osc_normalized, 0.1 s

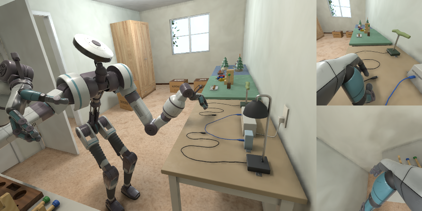R 552 -472 428, 75 47 -47, 28 -87 -42, 119, tips 21 -14 152, 30 130 154, 6 130 155. L 657 533 93, 53 16 -84, 36 -93 5, 13, tips 24 -34 133, 26 -82 135, 9 -54 93. Base. Camera 1152 -624 609, -61 71 -35, 78 62 -11

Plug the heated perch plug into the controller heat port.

[0.000, 0.000, 0.000, 0.000, 0.000, 0.000, -1.00, 0.000, 0.000, 0.000, 0.000, 0.000, 0.000, 0.000, 0.000, 0.000, -0.053, 0.063, 0.005, 0.026, -0.010, 0.007, 0.77, 0.000, 0.000, 0.000, 0.000, 0.000, 0.000, 0.000, 0.000, 0.000, 0.000, 0.000, 0.000]
